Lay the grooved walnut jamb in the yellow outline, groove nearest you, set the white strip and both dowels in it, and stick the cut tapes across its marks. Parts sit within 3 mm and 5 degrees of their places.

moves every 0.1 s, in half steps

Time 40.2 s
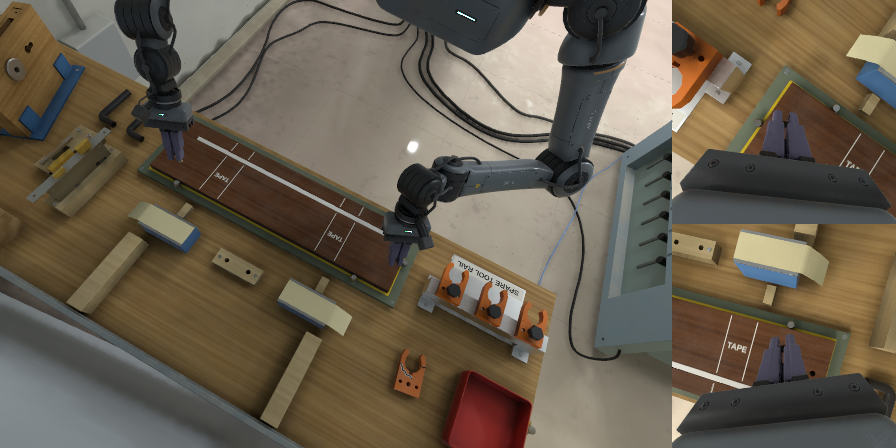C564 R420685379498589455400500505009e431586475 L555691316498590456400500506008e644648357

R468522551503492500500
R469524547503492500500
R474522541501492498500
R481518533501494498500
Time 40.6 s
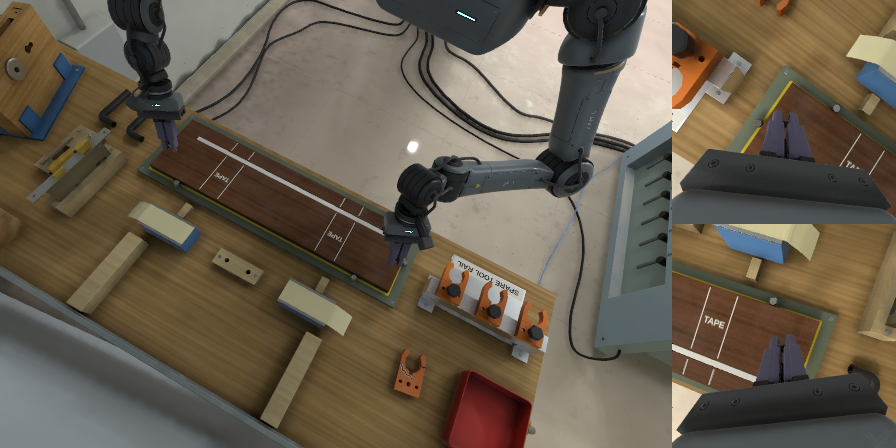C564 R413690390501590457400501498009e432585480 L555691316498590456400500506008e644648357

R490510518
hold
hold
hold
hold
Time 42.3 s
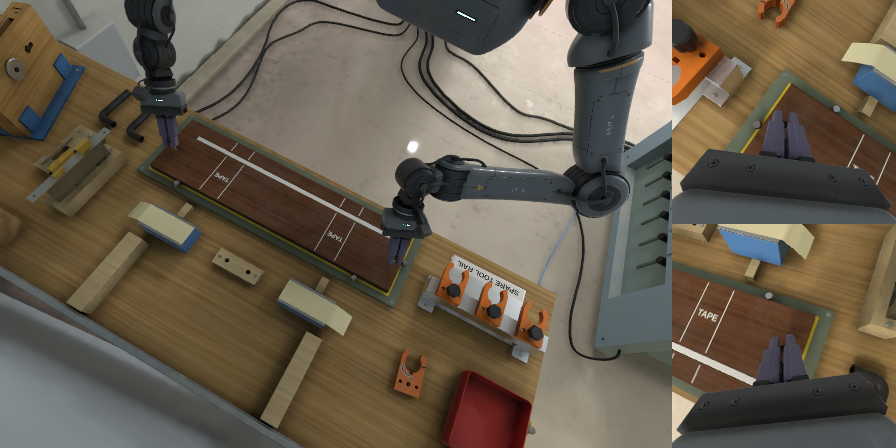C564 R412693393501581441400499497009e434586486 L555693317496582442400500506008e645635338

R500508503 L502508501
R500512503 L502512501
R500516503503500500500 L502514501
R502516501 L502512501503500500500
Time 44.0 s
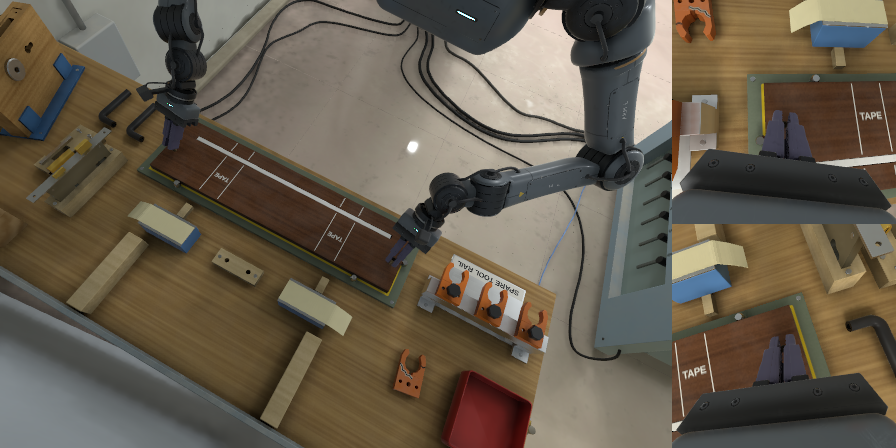C564 R411694393464582455421499561009e433587484 L554694317461582458426499568008e663637356

R499500502500518500500 L500500500498518499500
hold
hold
hold
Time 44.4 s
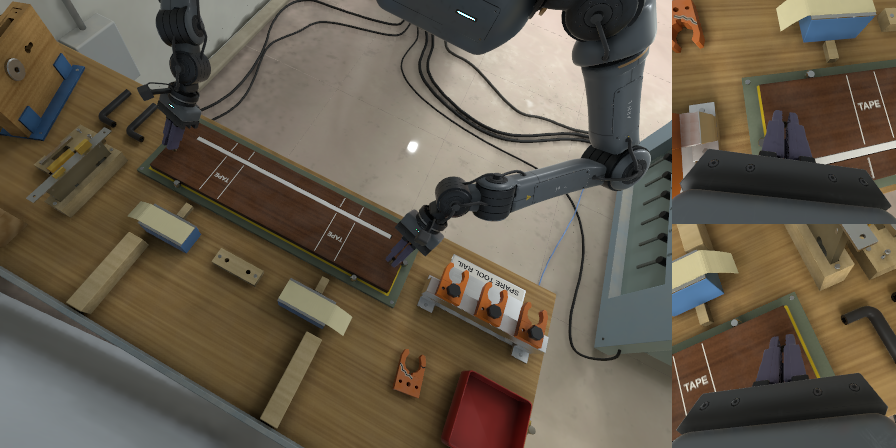C564 R411694394461582458426499567009e433588483 L554694317458582461432500573008e664636355

hold
R500502500
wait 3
R500500500500500500509 L500498500500500500509
L500496500
hold
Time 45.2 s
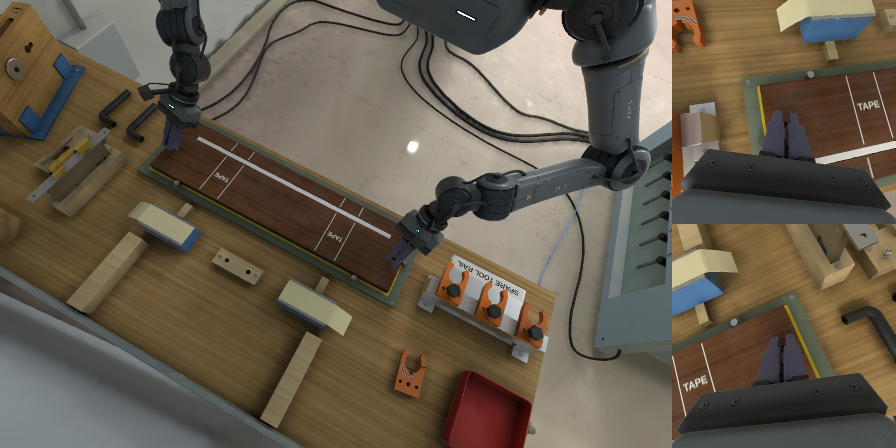C564 R411694394461582458426499567009e433588483 L554694317458582461432500573009e664636355

L500498500500500500509
R500500500500500500509 L500500500500500500509
R500500500500498500509 L500500500500498500500
R501500498500482500500 L501500498500484500509
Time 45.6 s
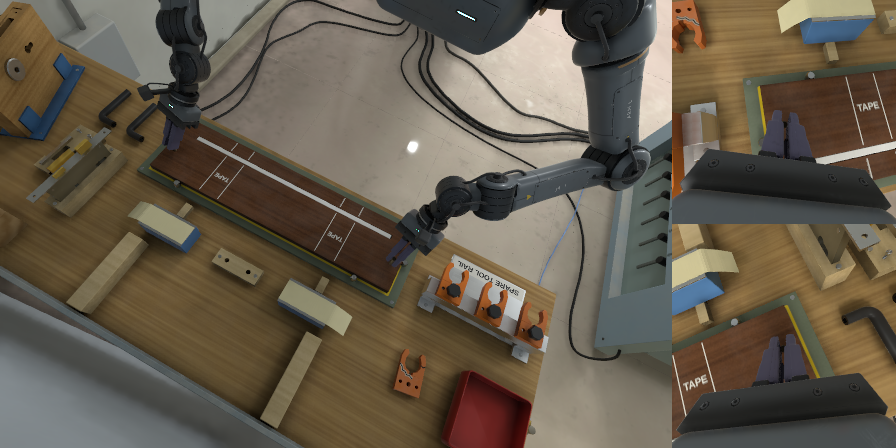C564 R411694393462582457424499565010e433588483 L554694317459582460430500572009e664636355

R501500498500464500509 L501500498500466500500
R503500500500450500500 L500500497500450500509
R503500500500442500500 L501500498500440500500
R503498497498438499500 L503500500500438500500
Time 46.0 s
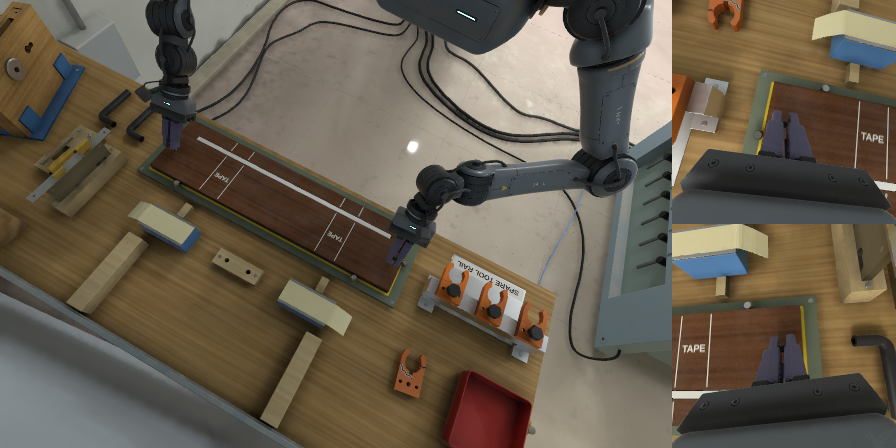C564 R412695393481582446405499532010e434586486 L555694317477582447408500540010e658638353

R503498497498438499509 L504500498500438500509
R503498500500448500500 L504500498500446500500
R503500500500460500500 L504500498500458500500
R503500500500474500500 L503500500500474500500
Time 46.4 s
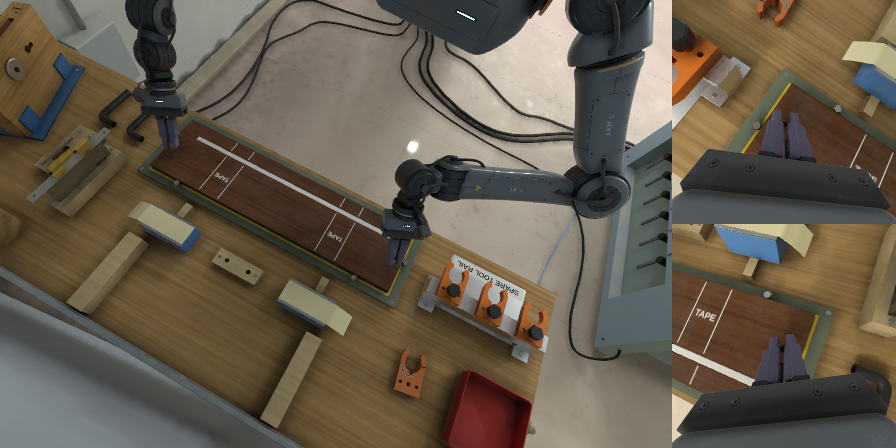C564 R412694393502582442400500496010e434586485 L555694316497582443400500504010e645635338

hold
hold
R501500498500500500490 L503500500500500500490
hold
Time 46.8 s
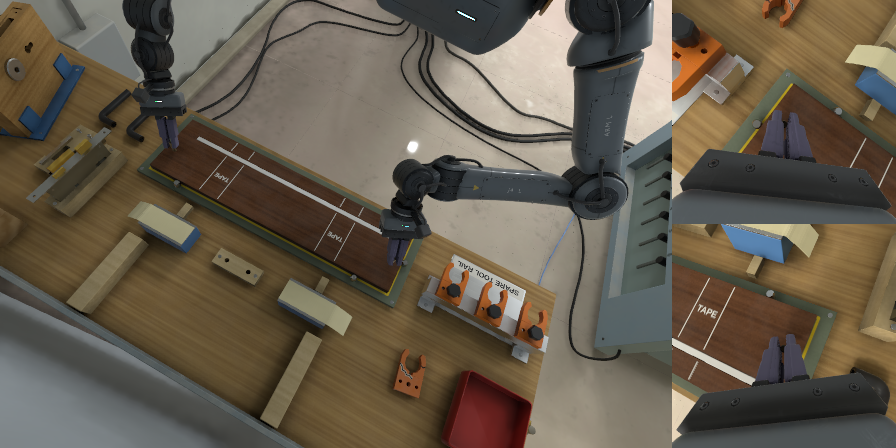C564 R412694393503582443400499493010e434586485 L555694316498582443400500502009e644635337

hold
hold
hold
hold
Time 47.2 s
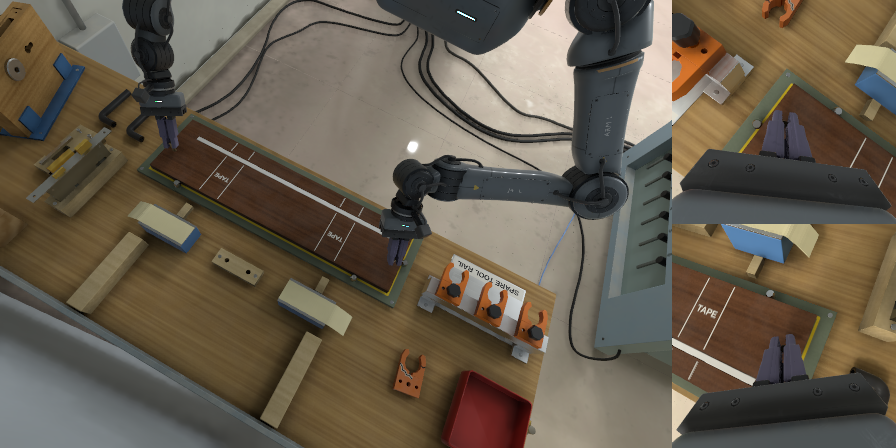C564 R412694393503582443400499494009e433586485 L555694316498582443400500502008e644635337

R503500500500498500500 L501500498500496500500
R503500500500482500500 L503500500500482500500
R503500500500464500500 L503502500500466500500
R503500500500458500500 L503502500500458497500
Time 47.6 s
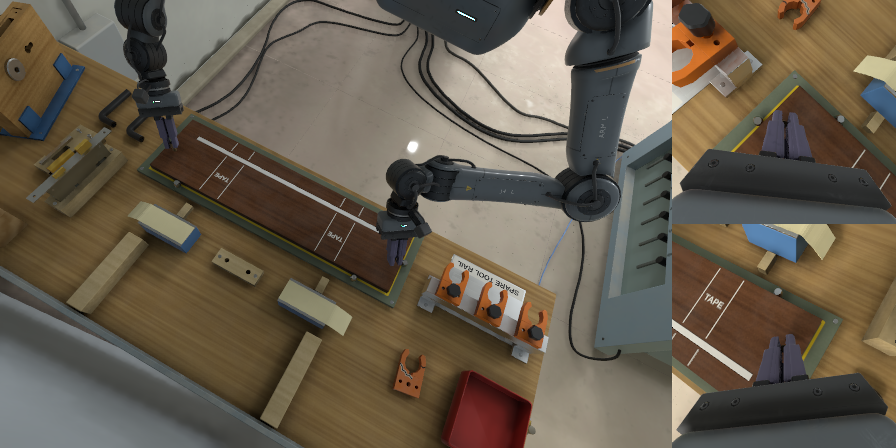C564 R413694393513582444403499476009e433587483 L556694316508582443401500485008e640636336

R503500500500460500500 L503502500501458498500
R503502500500472500500 L503502500500470500500
R502504501500484500500 L502502501499484502500
R502506501 L502506501
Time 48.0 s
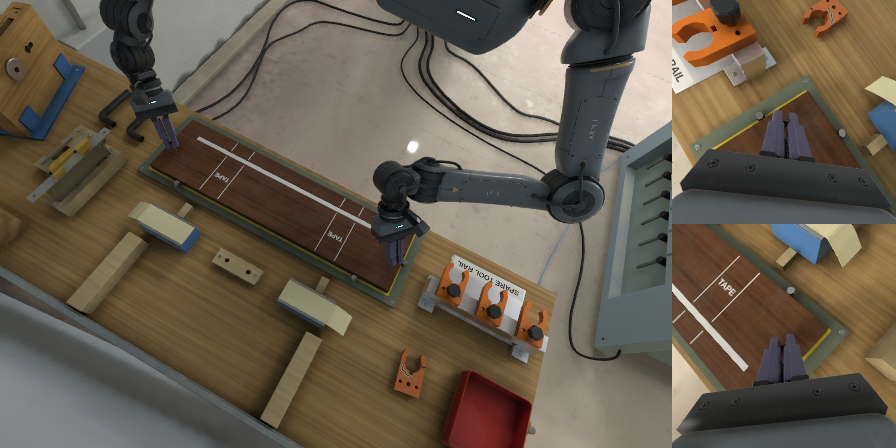C564 R413694393524582448409500459009e432588478 L556694316519582446406500466008e633638336

R502508501 L502508501
R502512501 L503510503
R503514503 L503510503
L505512504
